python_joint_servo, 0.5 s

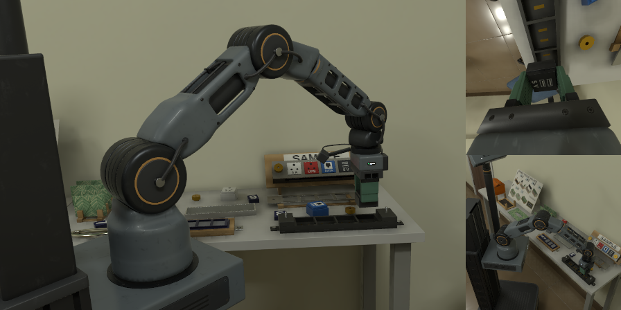R joints 9 48 77 0 54 35, 612 -83 86, 2 0 -100, 70 72 1, 44. Torso joints 490. Base. Camera -324 -649 458, 65 72 -24, 73 -68 -6
arm.servo_j([0.150, 0.838, 1.337, 0.001, 0.948, 0.619])
arm.gripper.move(0.044)
torso.move(0.490)
base.move(0.000, 0.000, 0.000)

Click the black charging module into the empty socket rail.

arm.servo_j([0.155, 0.856, 1.306, -0.001, 0.975, 0.638])
arm.gripper.move(0.034)
